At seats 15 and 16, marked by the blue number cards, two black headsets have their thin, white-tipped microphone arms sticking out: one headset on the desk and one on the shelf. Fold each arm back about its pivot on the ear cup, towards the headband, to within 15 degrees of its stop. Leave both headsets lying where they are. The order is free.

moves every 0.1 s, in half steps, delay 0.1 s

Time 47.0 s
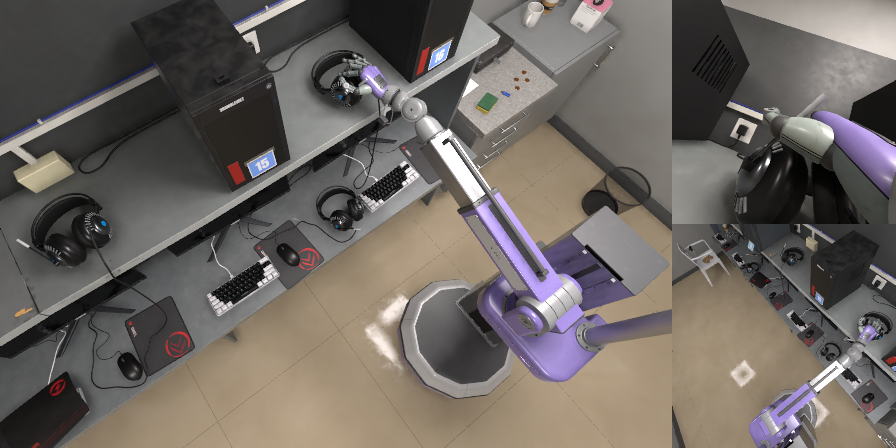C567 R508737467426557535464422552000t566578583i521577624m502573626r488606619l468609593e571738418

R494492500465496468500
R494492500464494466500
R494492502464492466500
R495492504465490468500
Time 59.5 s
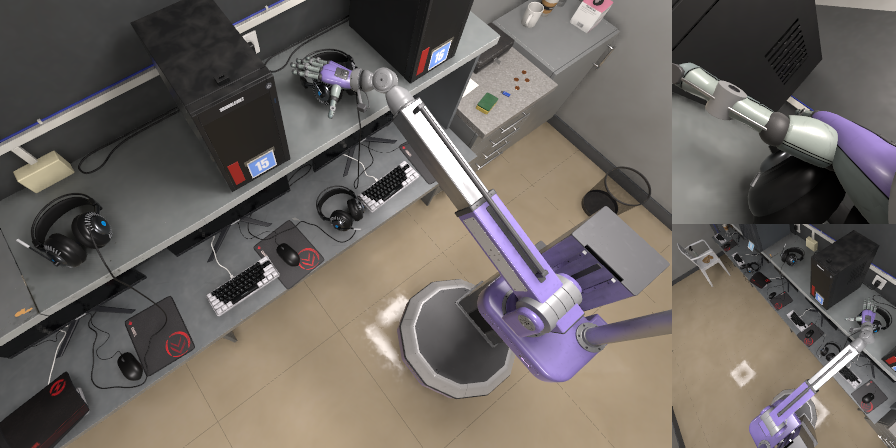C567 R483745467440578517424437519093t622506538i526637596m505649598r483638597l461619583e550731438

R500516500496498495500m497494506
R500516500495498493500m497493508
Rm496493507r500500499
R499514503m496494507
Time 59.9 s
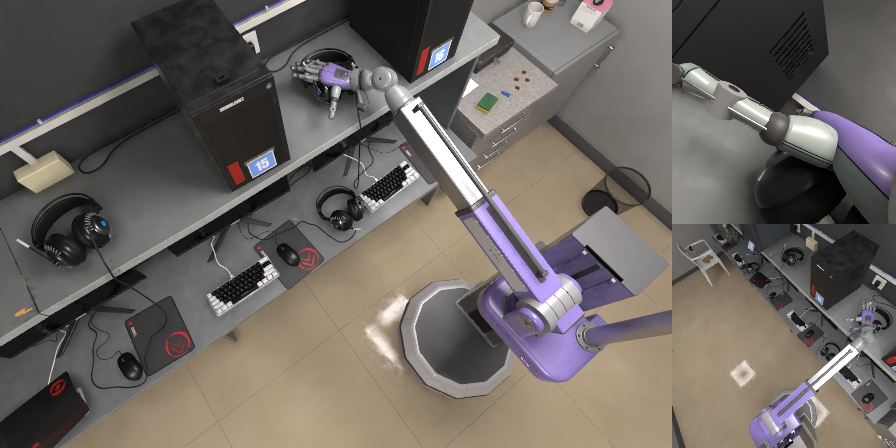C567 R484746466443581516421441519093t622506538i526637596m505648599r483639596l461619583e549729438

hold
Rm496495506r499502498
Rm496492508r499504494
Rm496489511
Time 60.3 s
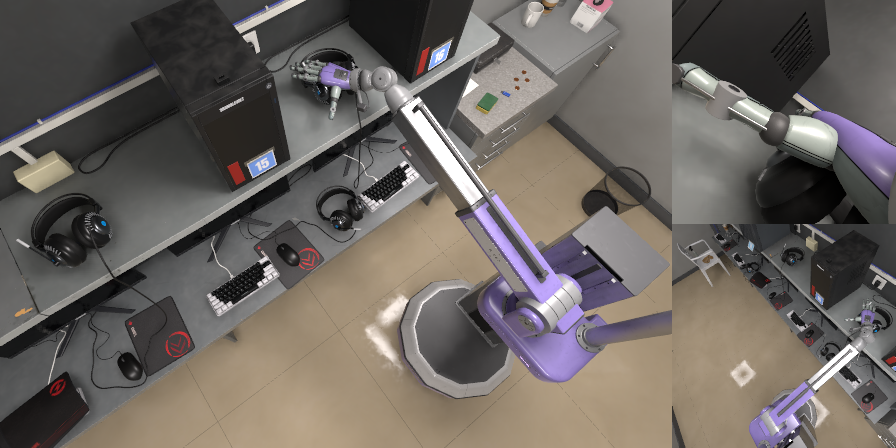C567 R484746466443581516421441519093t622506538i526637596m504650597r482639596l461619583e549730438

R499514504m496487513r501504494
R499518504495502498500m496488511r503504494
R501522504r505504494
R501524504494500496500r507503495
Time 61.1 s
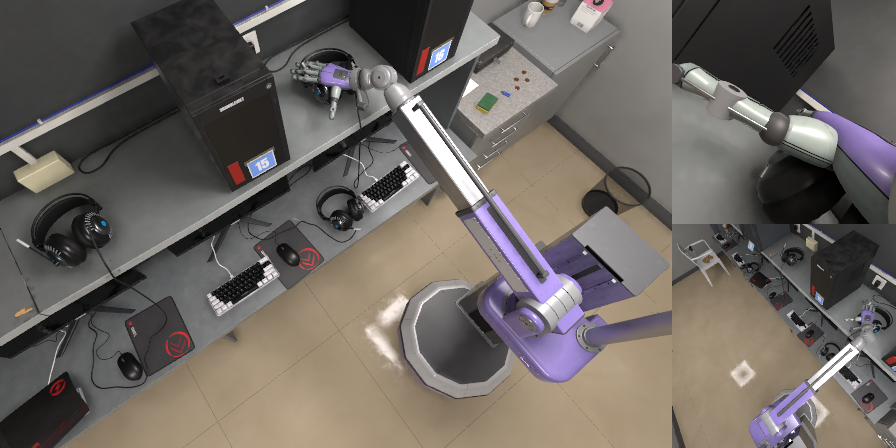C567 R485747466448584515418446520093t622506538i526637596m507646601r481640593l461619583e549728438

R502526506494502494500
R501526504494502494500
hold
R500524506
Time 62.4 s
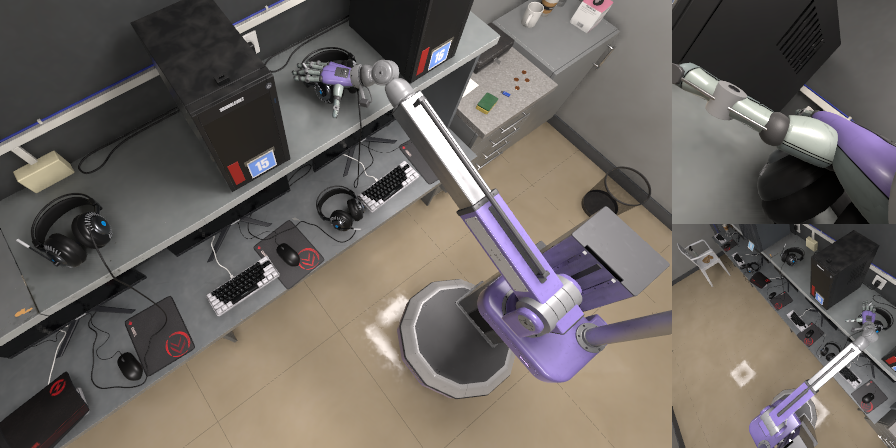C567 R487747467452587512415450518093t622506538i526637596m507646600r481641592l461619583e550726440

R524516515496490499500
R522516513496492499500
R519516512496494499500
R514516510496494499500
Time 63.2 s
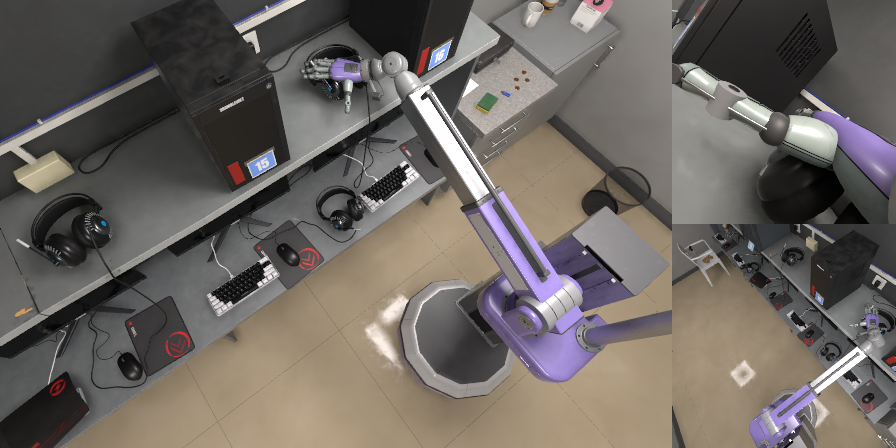C567 R493747469449585508415448510093t622506538i526637596m507645601r481640593l461619583e556726446

R491504503499500522500
R491502503500500523500m495502499r504496505
R491502503502500523500m492503497r505496505
Rm490505494r507496505
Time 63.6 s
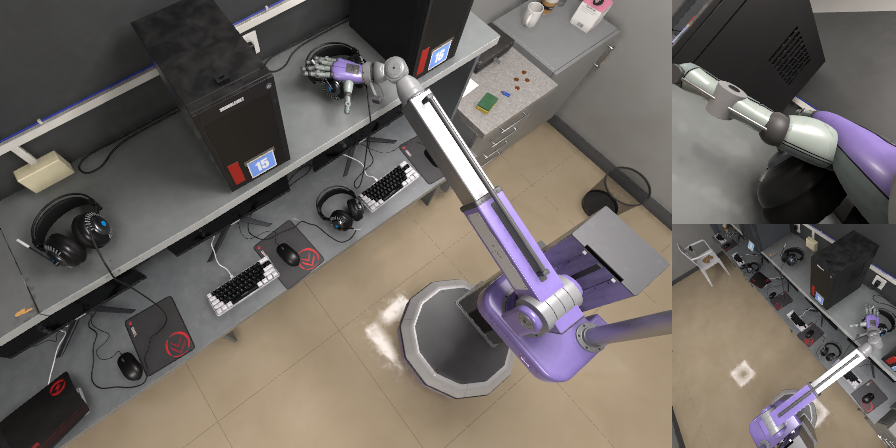C567 R492746470439578509422438510093t622506538i526637596m506644603r482635599l461619583e558731446

R492510503498498511500m490505493r508498502
Rm494504495r506504497
Rm499500500r503510490
Rm507495506r499494505
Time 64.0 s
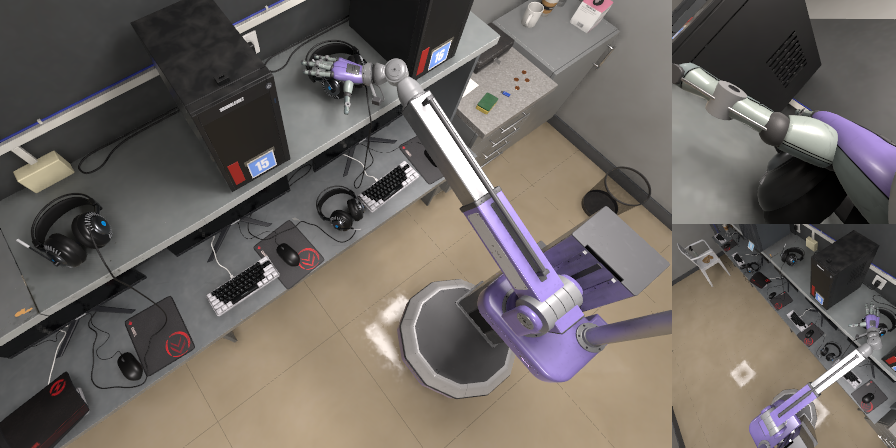C567 R491746470436576511424436510093t622506538i526637596m499650596r486634602l461619583e558732446

Rm511491510r500487510
Rm511491509
R494510500m507492507r501494504
Rm499498503
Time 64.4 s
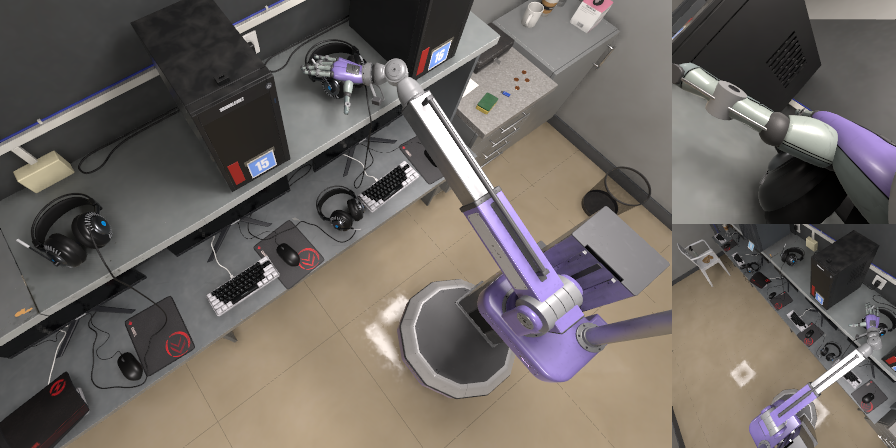C567 R491745470436576510424435510093t622506538i526637596m512642605r486623610l461619583e558732446

Rm494504497
Rm488509491
Rm488505494
Rm487504494
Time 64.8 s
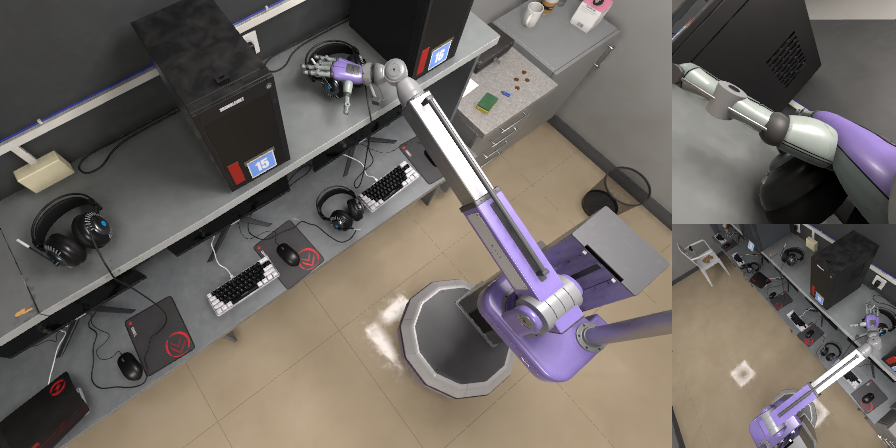C567 R491746470436576510424435509093t622506538i526637596m504647601r486622610l461619583e558732446

Rm491504493
Rm499504494
Rm508502497r500498502
Rm513496505
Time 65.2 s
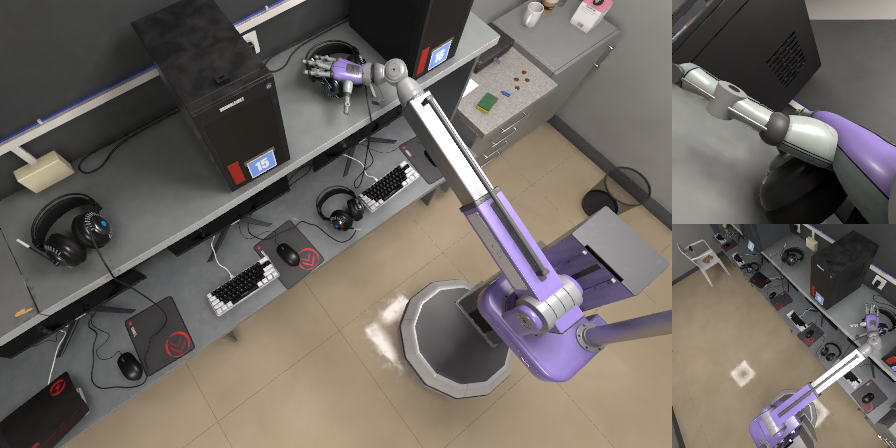C567 R491746470436576510424435509093t622506538i526637596m496651594r486622610l461619583e558732446

R496508499m507495507
R496500499m501496506
R496490501
R500476500m499499501
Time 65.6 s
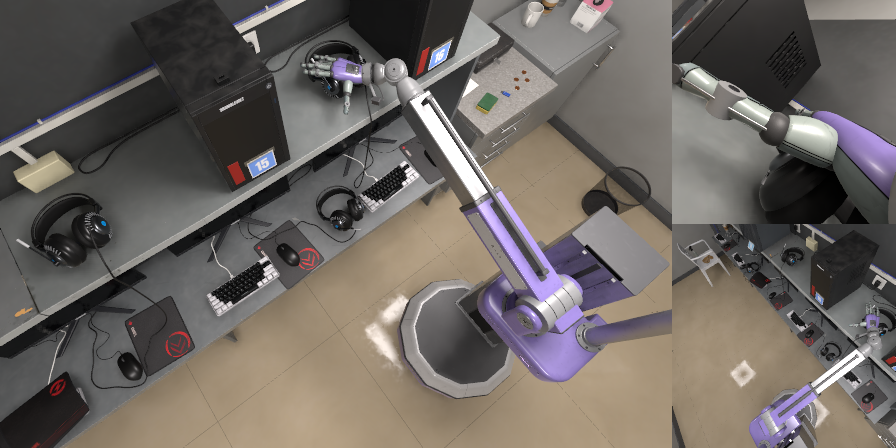C567 R491745470436576510425435510093t622506538i526637596m505647600r486620612l461619583e558732446

R506462498r500499501
R512448491r500496502
R517444483r500494503
R527448463r500494503
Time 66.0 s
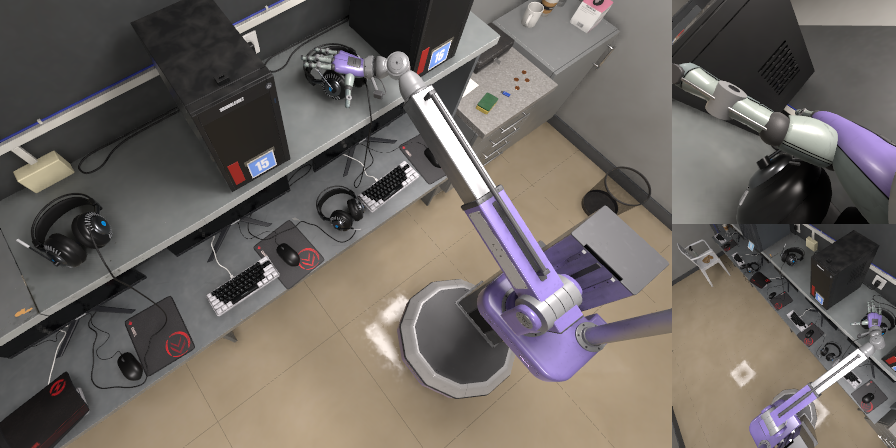C567 R492737470434575509426433510093t622506538i526637596m505646601r486617614l461619583e559727447

R533458445r500496502
R532470442
R525482451
R513492472
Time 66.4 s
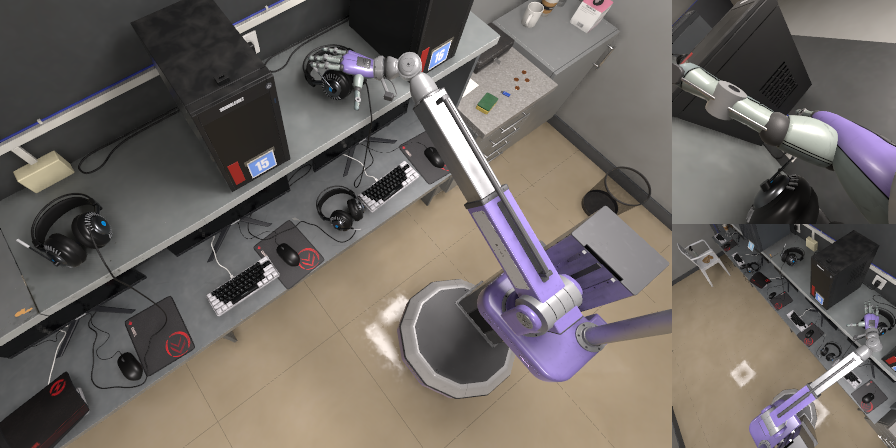C567 R498730460434574509426433510093t622506538i526637596m505646601r486612616l461619583e565720438

hold
hold
hold
R501498496
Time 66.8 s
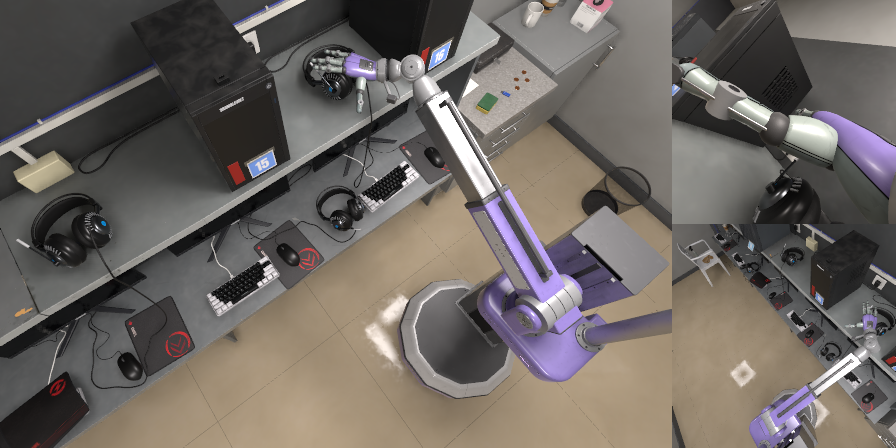C567 R499729458434574509426433510093t622506538i526637596m505646601r486612616l461619583e566720435

hold
R496502482502504499500
R485508459503512503500
R479516429505522507500
R477522406508530510500
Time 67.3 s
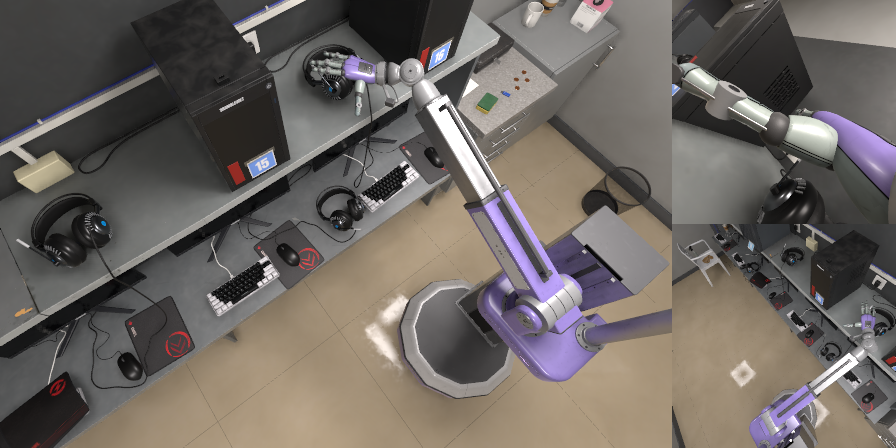C567 R498730455434574512427433512093t622506538i526637596m505646601r486612616l461619583e565721430

R480528397509532514500
R487530398511532519500
R495532404510530522500
R501534408511528526500
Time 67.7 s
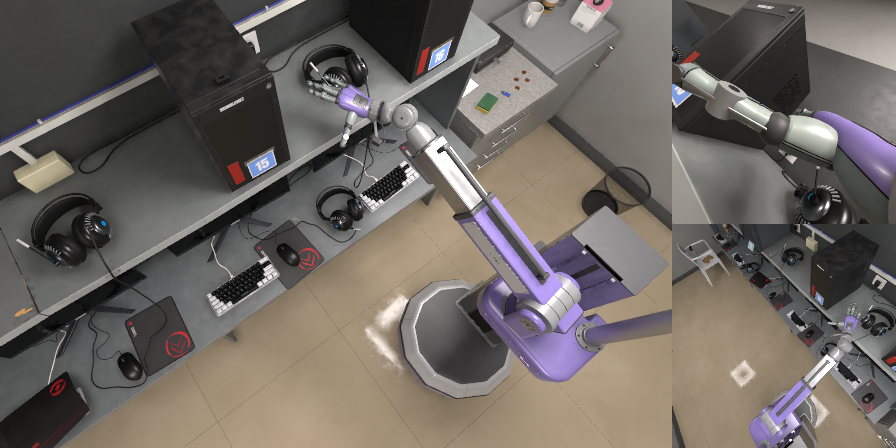C567 R494736437431566530438425523093t622506538i526637596m505646601r486612616l461619583e563732402

R507540413510524528500
R513546417511522530500
R517554424511518530500
R519566427512514532500
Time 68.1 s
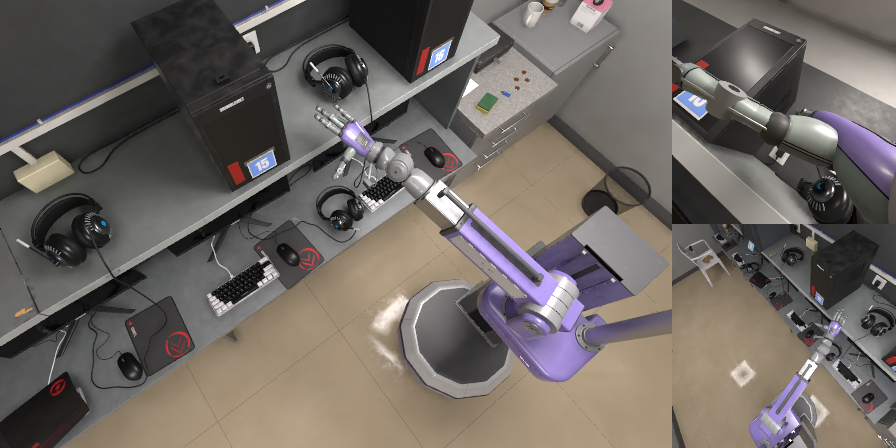C567 R495745418427547549462411526093t622506538i526637596m505646601r486612616l461619583e565755372

R519582436510510533500
R517594447509504531500
R515604465507500525500
R513612483505496519500
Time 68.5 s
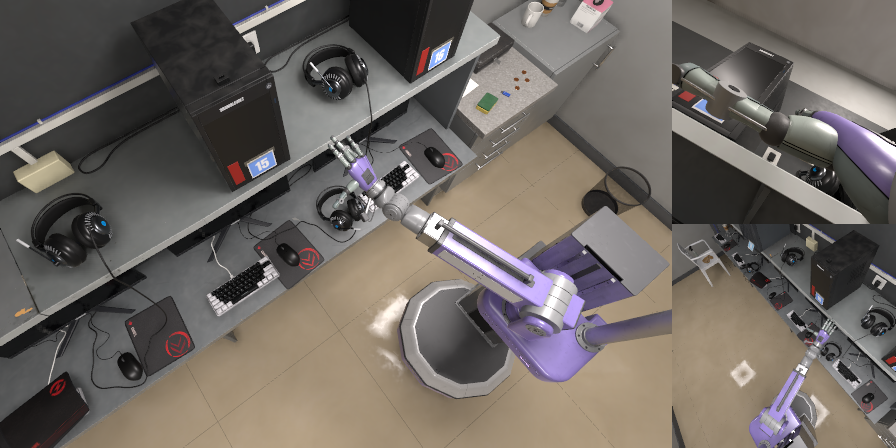C567 R499758406422528556482404522093t622506538i526637596m505646601r486612616l461619583e566773362

R512616498502494516500
R512614509500494511500
R512612517498494507500
R515612524497494503500
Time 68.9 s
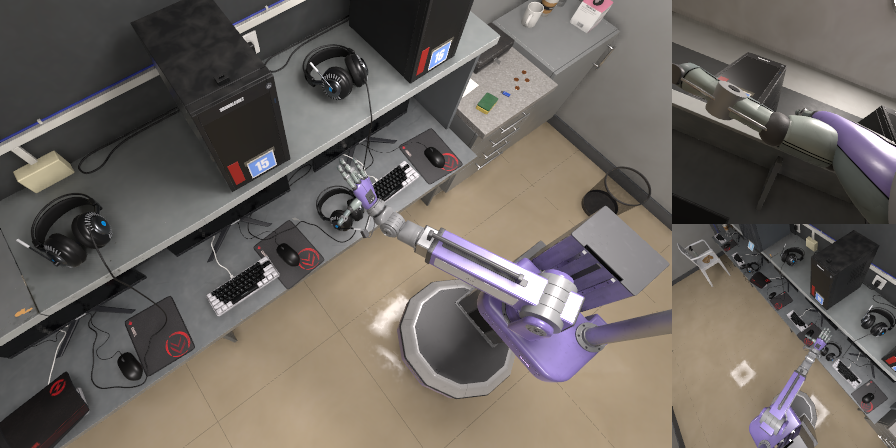C567 R502781404417515554494402519093t622506538i526637596m505646601r486612616l461619583e568797361

R519610529494494502500
R522606530494494502500
R524604532494494500500
R526604535496494499500
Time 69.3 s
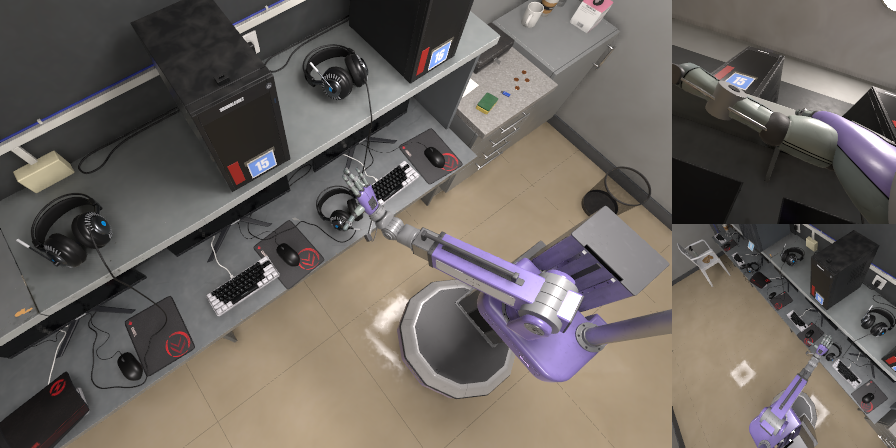C567 R505804409414514550497402521093t622506538i526637596m505646601r486612616l461619583e570816367

R530600536495494498500
R533600539492494496500
R536596540490494497500
R538596541492494496500
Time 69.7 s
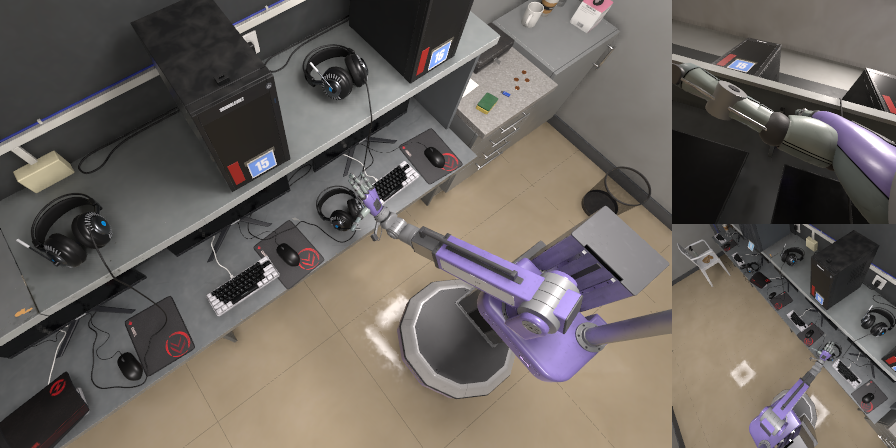C567 R511825417412516545495403525093t622506538i526637596m505646601r486612616l461619583e575833375

R543592542492494496500
R547590543490494495500
R545578541492496495500
R537560531494496496500
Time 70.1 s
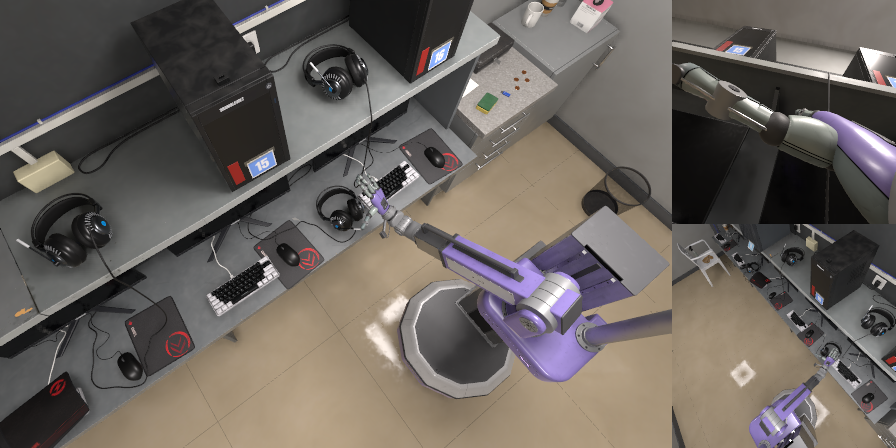C567 R520845425411520540492405530093t622506538i526637596m505646601r486612616l461619583e582848384

R525538521495498498500
hold
R501502502499500498500
hold
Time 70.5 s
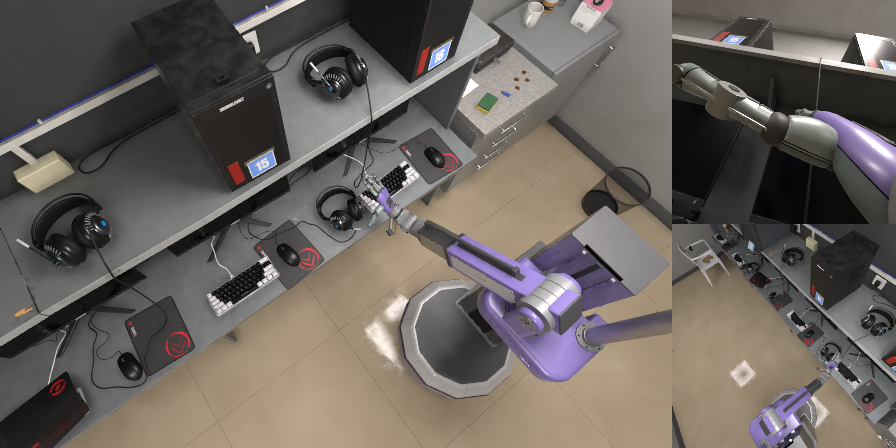C567 R525854430410523538490406533093t622506538i526637596m505646601r486612616l461619583e587855389

R499498498
Rt492490522i498490510m500486512r501493503l502493507
Rt491489524i497491509m499486512l503492508
Rt489489524i498491508m499486511l503493507
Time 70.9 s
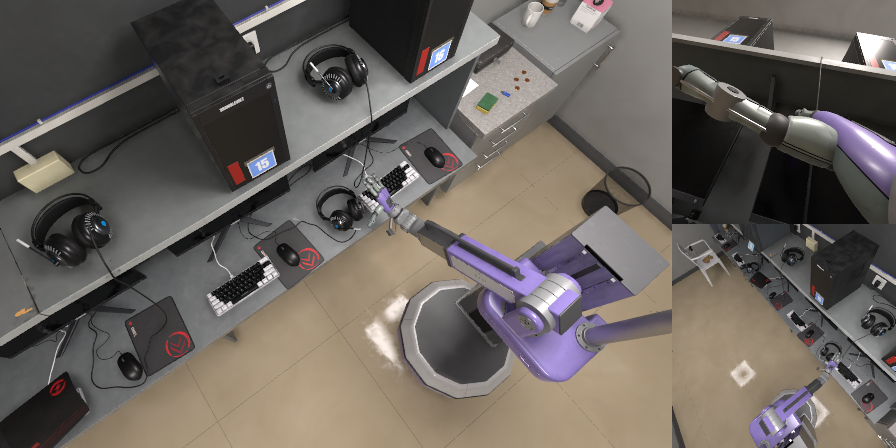C567 R525854430410524537489406533093t621503544i525635599m505643604r486611617l462617585e587855389

Rt484489525i499487509m499485509l502495504
Rt482489524i501487508m498484508l501497503
Rt479490523i501491506m499484507
Rt483493516i501494504m499483506
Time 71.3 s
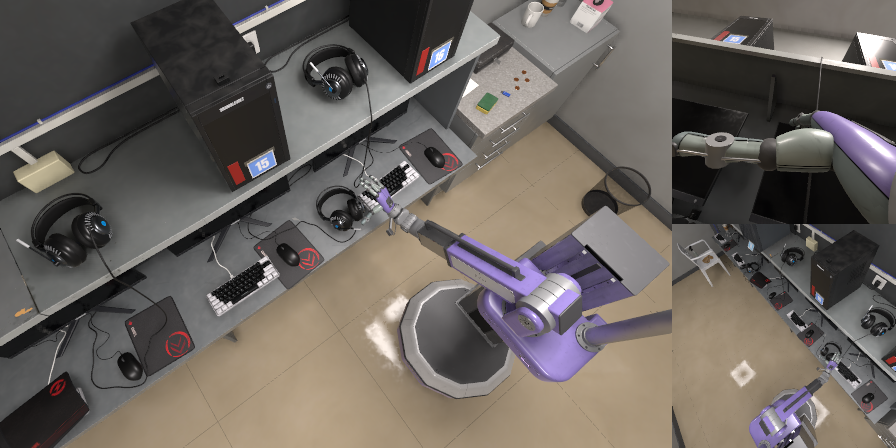C567 R525854430410524537489406533093t602487579i523619611m503622619r487605619l465609593e587855389

Ri500493504m500483505
Rt496498503i499489505m500483503
Rt499500501i499487505m501483502
Rt499502501i499487505m501483501
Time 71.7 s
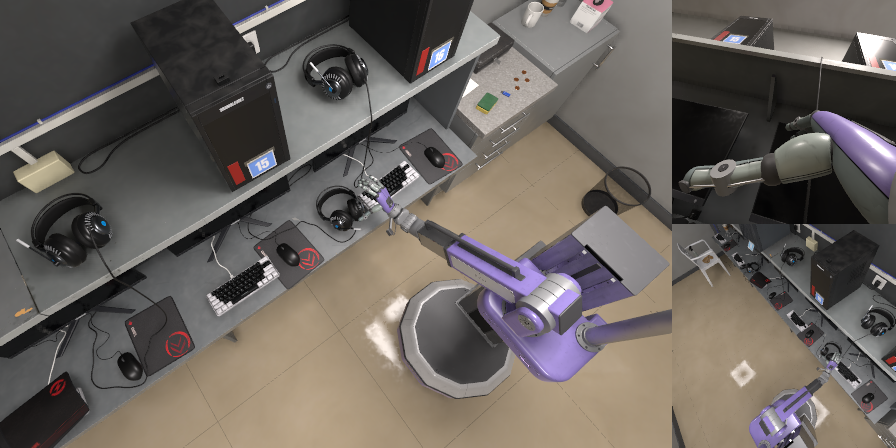C567 R525854430410524537489406533093t585480594i524609617m502600625r487605619l465608594e587855389

Rt499503501i499489503m501483499
Rt499503501i499489503m501483499
Ri499488502m501484497
Rt500501500i500489502m500486498
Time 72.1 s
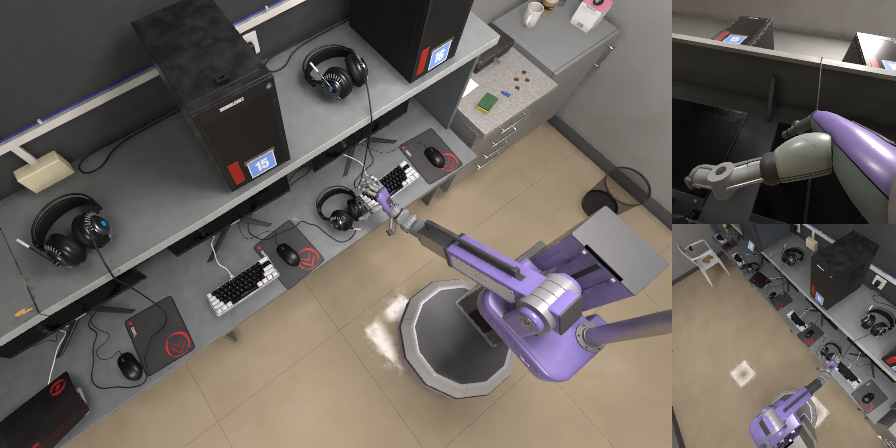C567 R525854430410524537489406533087t584483596i523594622m504578625r487605619l465608594e587855389

R500500500i500488501m500491498
Ri500489501
R500498500i499488500
R500498500i499488500
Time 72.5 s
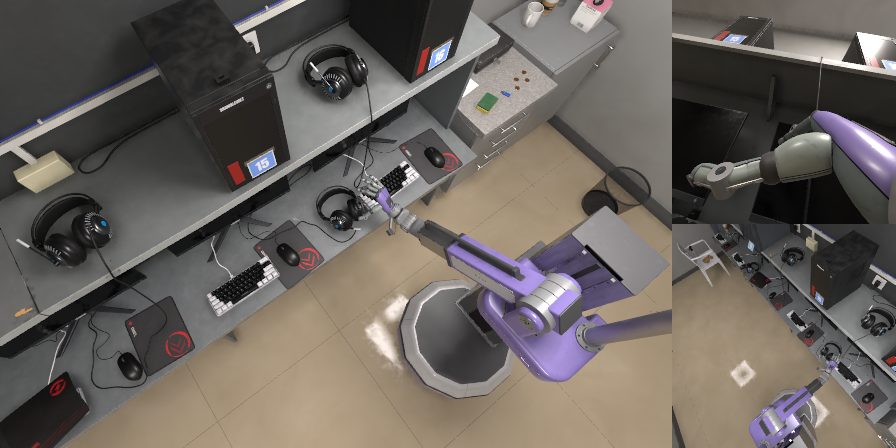C567 R525854430410524537489406533072t584485596i522578624m504565623r487605619l465608594e587855389

Ri499489499
hold
R499508498e500510500
R499524498e499526498
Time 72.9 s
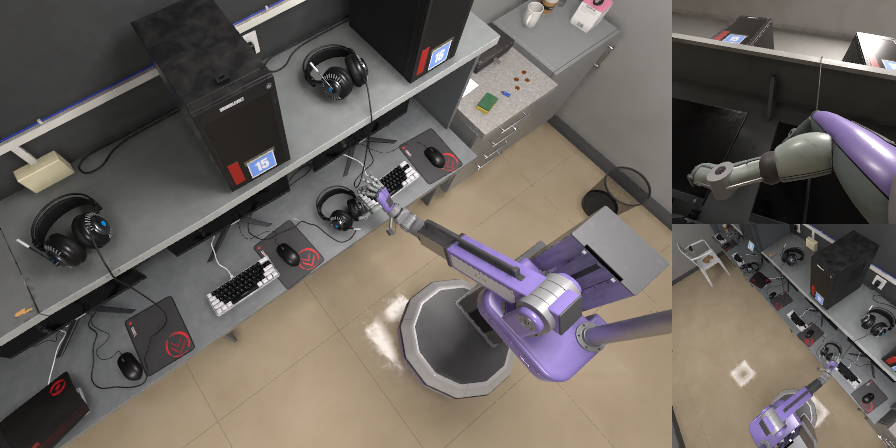C567 R525854431410524537489406533065t584485596i521565623m504564623r487605619l465608594e587855390

R499542498e500542500
R499548498e499546503
R499546498e501546502
R501540497e500540500
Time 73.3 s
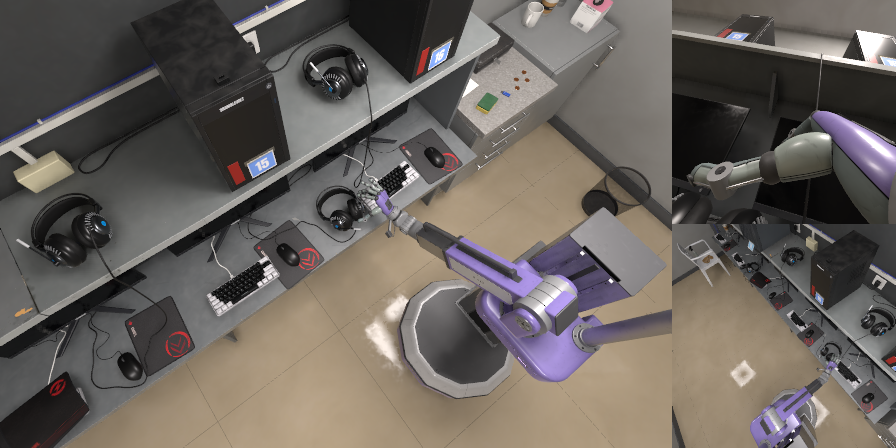C567 R525862431410524537489406533064t584485596i521564623m504564623r487605619l465608594e587862390

R501538497e502540499
R500534500e499538498
R500522500
Re500508500
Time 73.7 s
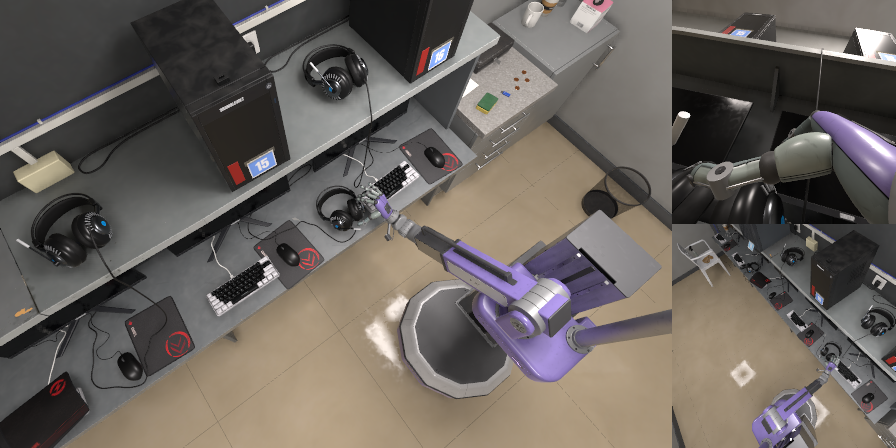C567 R525870430410524537489406533064t584485596i521564623m504564623r487605619l465608594e587871390

R499498498
hold
hold
R499500496
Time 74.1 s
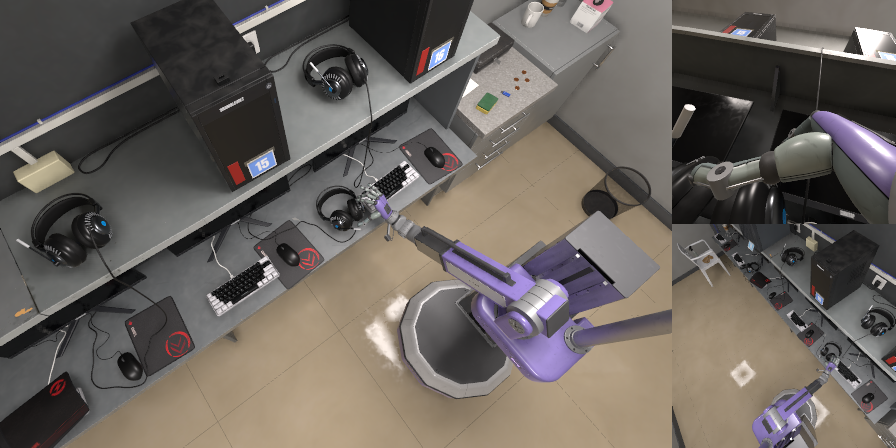C567 R525871430410524537489406533064t584485596i521564623m504564623r487605619l465608594e587871390

R495502487500504500500
R491506476500506500500
R480508463
R467508455500504500500
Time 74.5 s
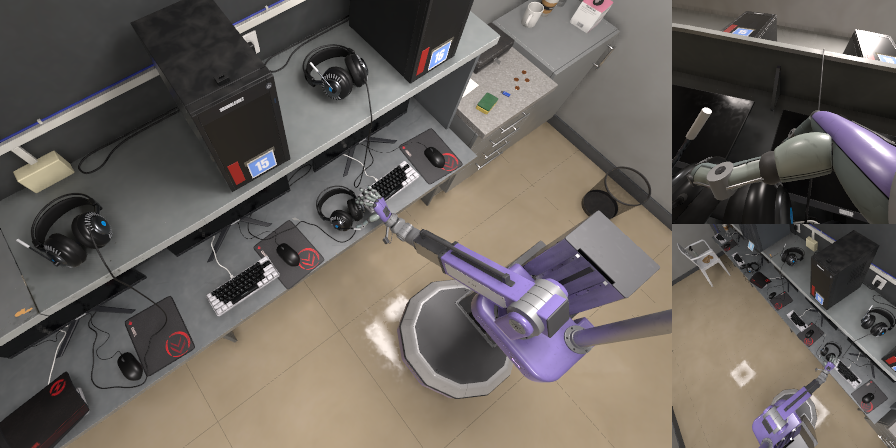C567 R524872427411524540490406534064t584485596i521564623m504564623r487605619l465608594e586872387

R458510455500506500500
R457510462500506500500
R456512478500506500500
R454512491
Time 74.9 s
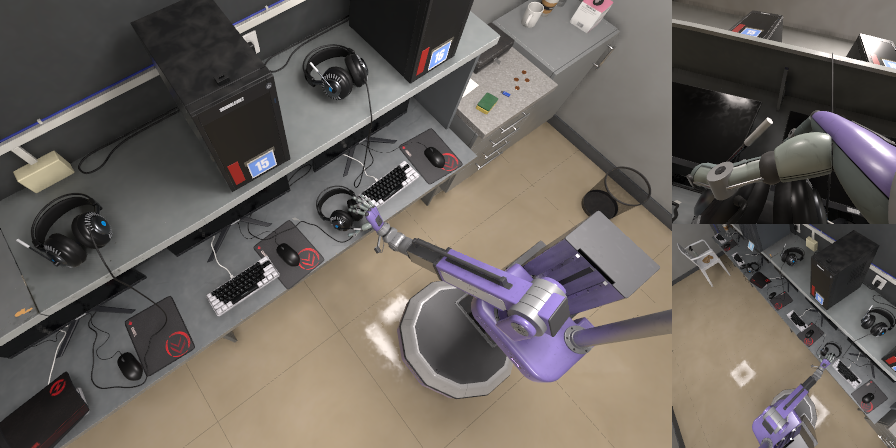C567 R514874419413524544492406534064t584485596i521564623m504564623r487605619l465608594e577874377

R458512500499500496500
R464512507495498493500
R470516505490494484500
R475520502486492478500
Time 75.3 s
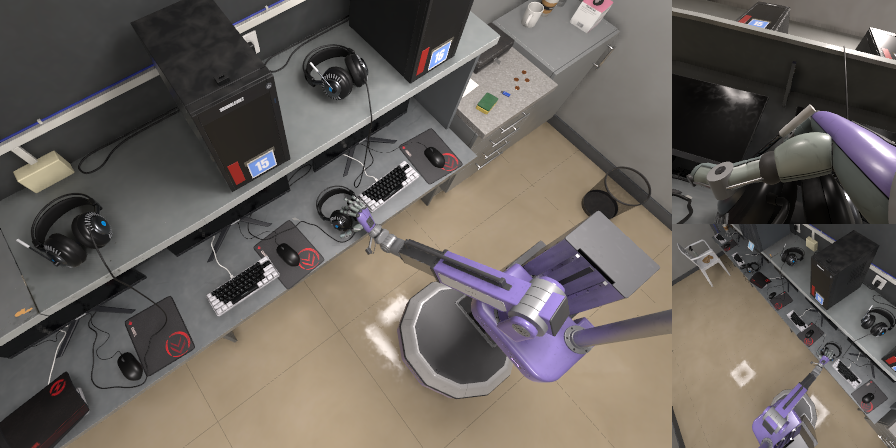C567 R506878420414530542486408537064t584485596i521564623m504564623r487605619l465608594e570875378

R485520499484492474500
R490520497487494475500
R494520496489496481500i500493499m500497499
R495518498493496488500i499488498m501492498
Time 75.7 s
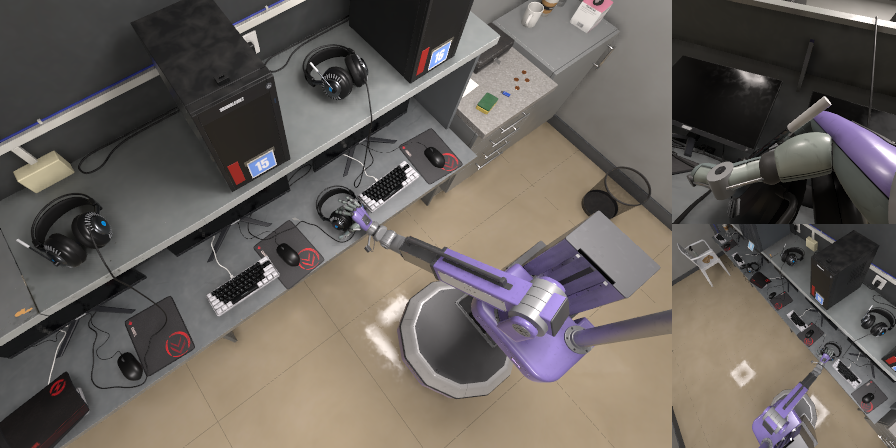C567 R504881420418545535472415544071t584485596i522572624m504569624r487605619l465608594e570870379

R497514497495498493500i499486498m501487496
hold
R497512499499500496500
hold
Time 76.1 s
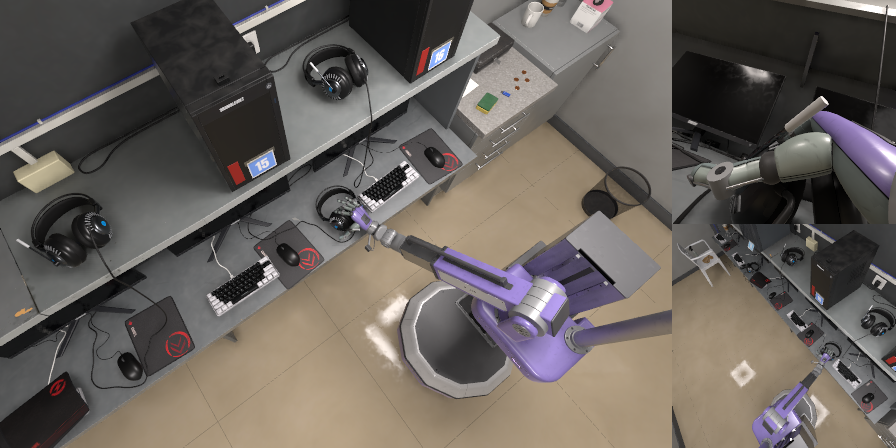C567 R504882420419548533469417545072t584485596i522574624m504570624r487605619l465608594e571868379

hold
Rt506503496
Rt511509494
Rt510514495
Rt508518495
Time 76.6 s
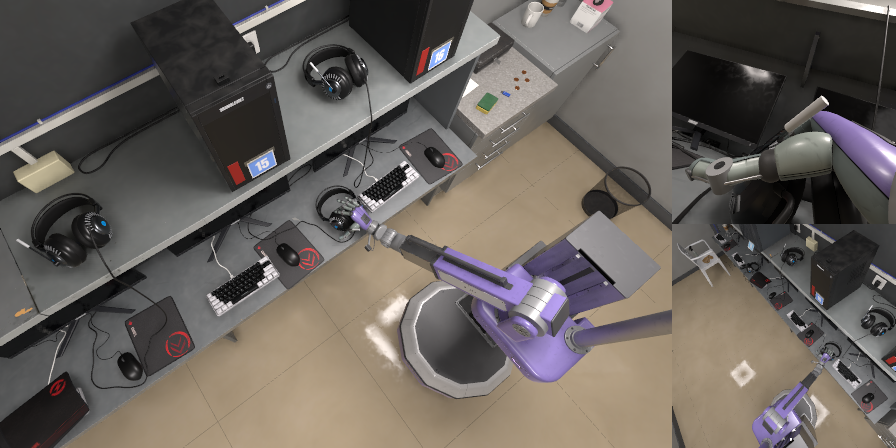C567 R504882420419549533468417545066t593490591i522573624m504569624r487605619l465608594e571868380

Rt508520495
Rt502535499
Rt499537499
R499512496t492540497
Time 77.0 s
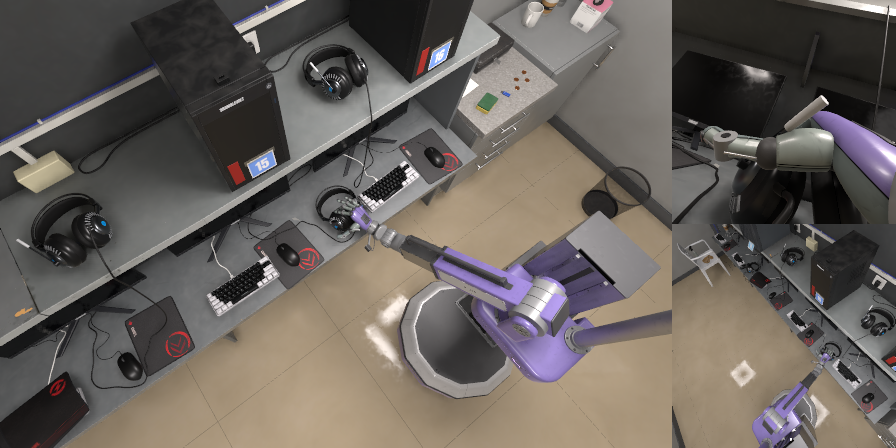C567 R504882420419549533468416545043t601513587i522574624m504569624r487605619l465608594e571868380

Rt485536498
Rt478532499
Rt476528498
Rt474524498
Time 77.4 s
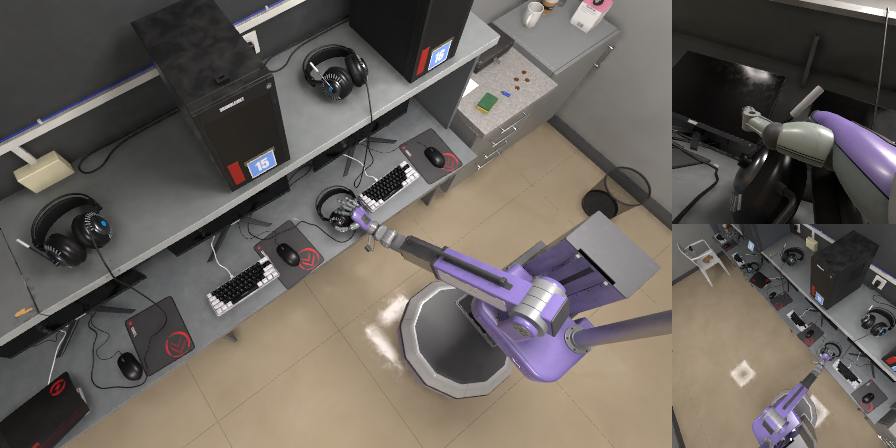C567 R504882420419548534469416544000t588557586i522574624m504570624r487605619l466608594e571868379

Rt475521497
Rt478516496
hold
hold
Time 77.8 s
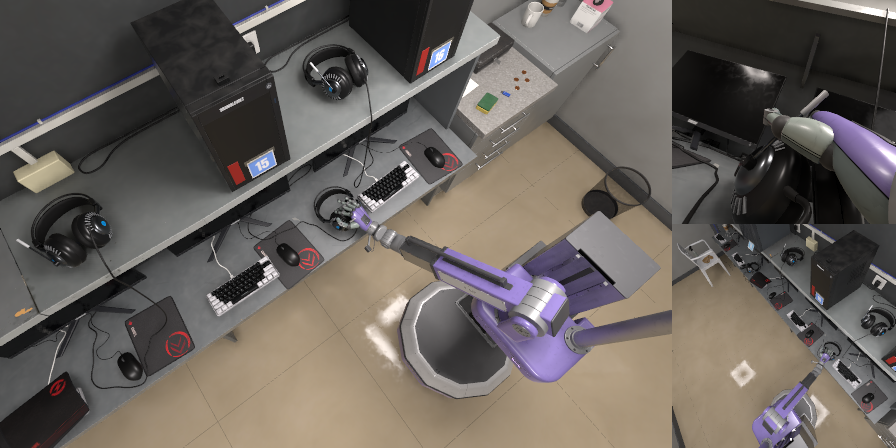C567 R504882419419548534469416544000t563581584i522574624m504570625r487605619l465608594e570868379

hold
hold
R497508499490500491500
R497504499484504485500
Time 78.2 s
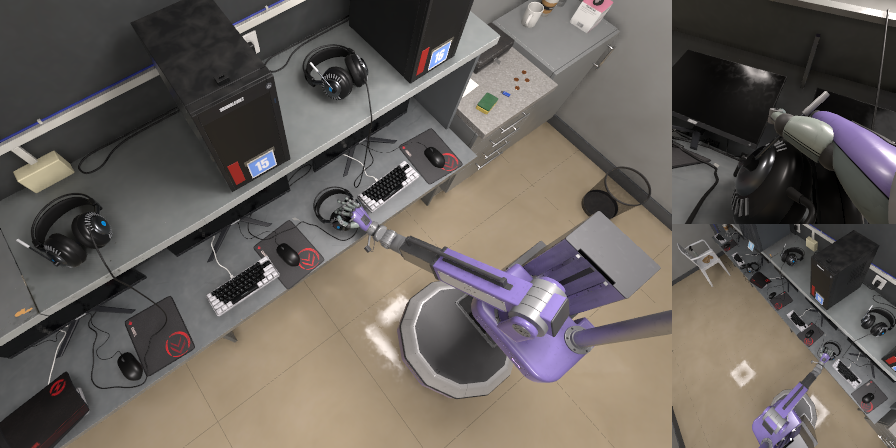C567 R504882419420548535469416544000t558584582i522574624m504570625r487605619l465608594e570868379

R498502501477510477500
R498500501473512472500
R500498500470512470500
R501498502468510471500
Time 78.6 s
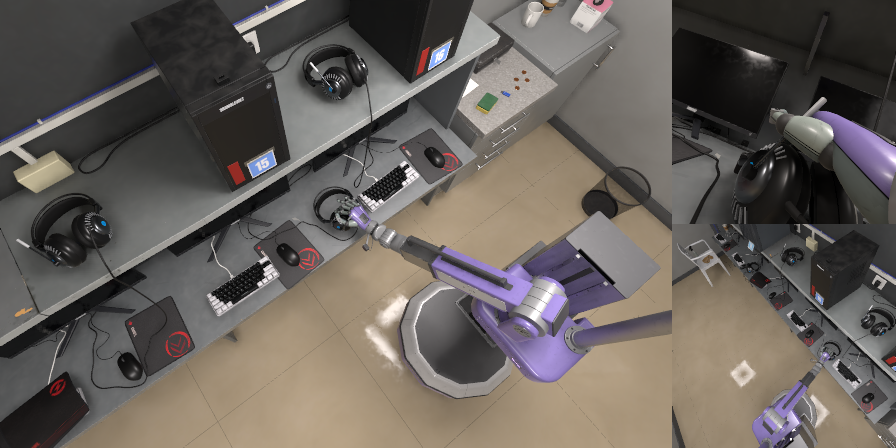C567 R504881419429562533462426556000t556585582i522572624m504570625r487605619l465608594e569859376

R503498501466506472500
R503496503466504472500
R505496507466502472500
R500496506465498472500
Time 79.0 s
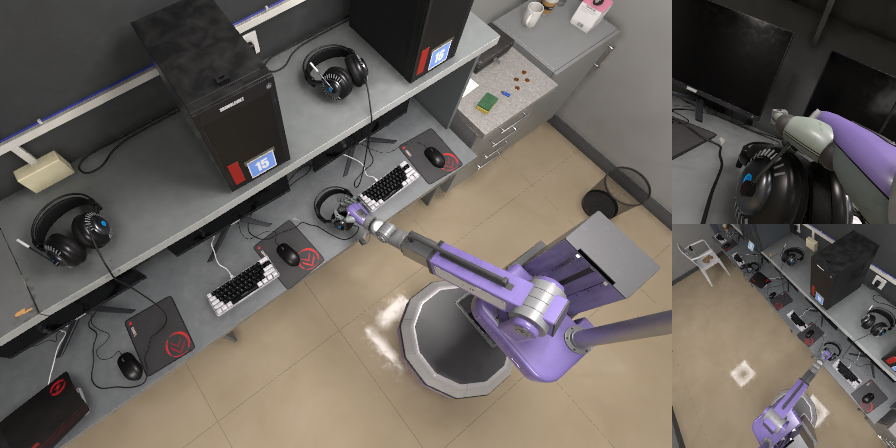C567 R505880420443579522453447571000t555586582i522570624m504569624r487605619l465608594e567846377

R493504505469492473500
R485512505473488473500
R481520507476488475500t512494491
R477524506478488474500t514494492
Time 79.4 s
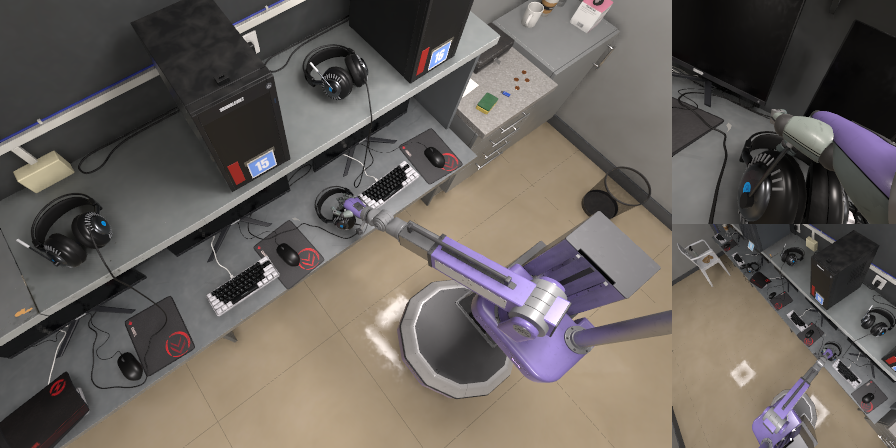C567 R504879421460591504442471576000t557584582i521567623m504567624r487605619l465608594e560834385

R477526506481488477500t513493493m501490497
R477524506484488480500t510491496
R479524506488490483500t508491496m500493498
R481522505492492484500t502495497
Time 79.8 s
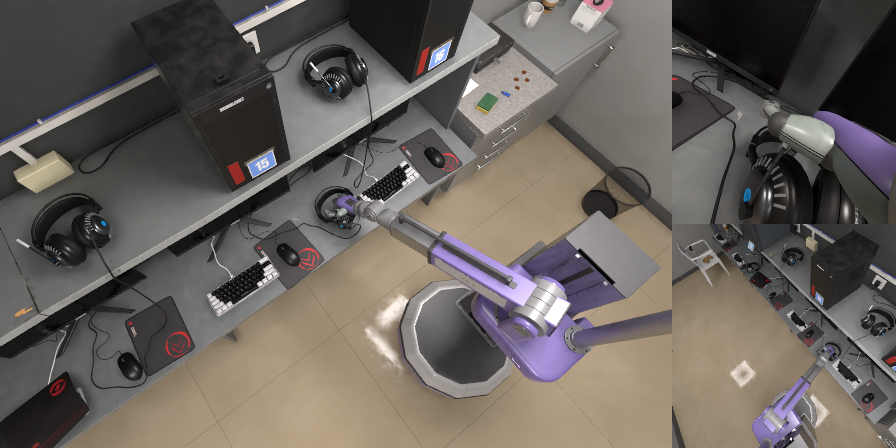C567 R501882422472596494434485574000t574575573i521563623m504563622r487605619l465608594e554833391

R484520504495494485500
R486520503498494488500i500499500
R489518504501496491500t498499502m500500501
R491514503502496493500m500499500
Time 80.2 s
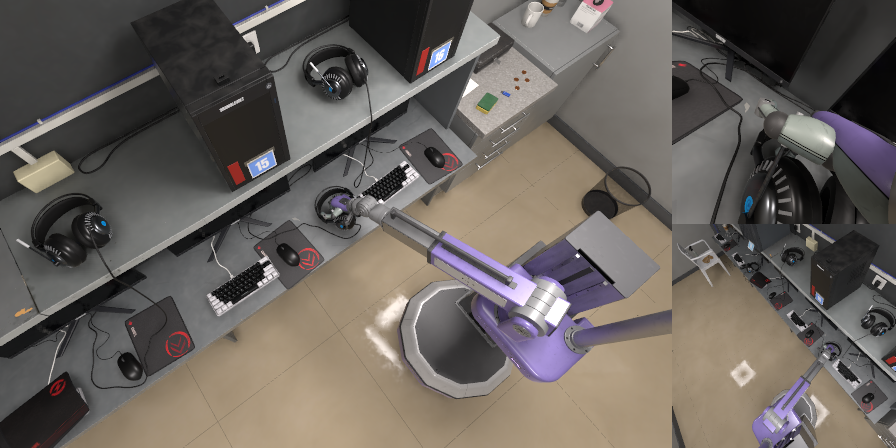C567 R497886422483598490429495571000t577570570i521559622m504558621r487605619l465608594e546833395

hold
Rt499500501
Rt499500501
Rt499500502
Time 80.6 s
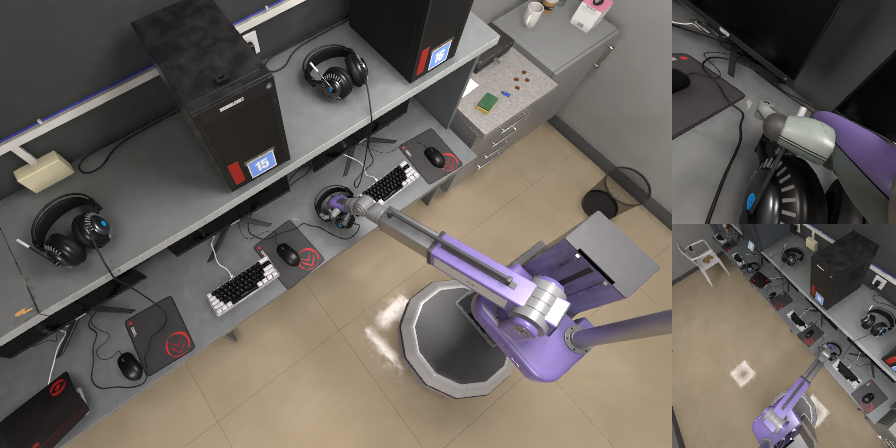C567 R497888423485598490428496570000t576569571i521559622m504558621r487605619l465608594e545833396

R499498498
hold
Rt499500501m500499499
hold
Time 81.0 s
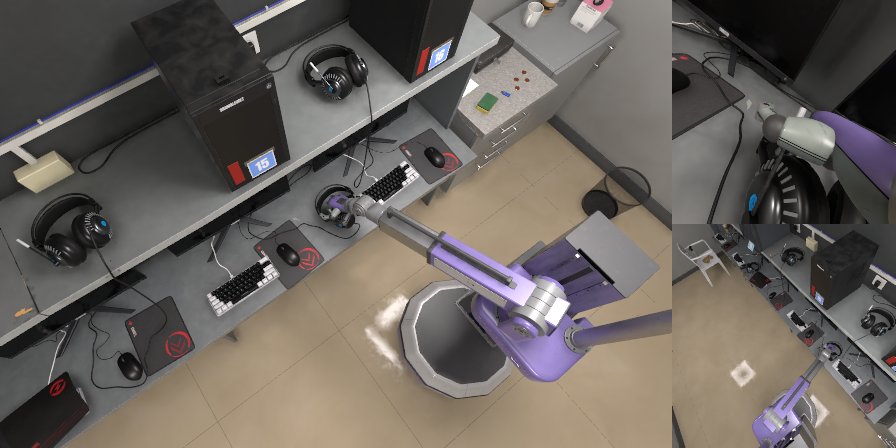C567 R497887423485598490428496570000t575568573i521559622m504558621r487605619l465608594e545833396

Rt499499501
Ri500492498m501488495r500500499l502495503
Rt499499502i501495499m501486492r499494501l501493505
Rt499499502i501499500r499483504l497494504
Rt498500502i501503501m500491494r496483503l494488506
Rt497500502m500494497r498483502l495486506
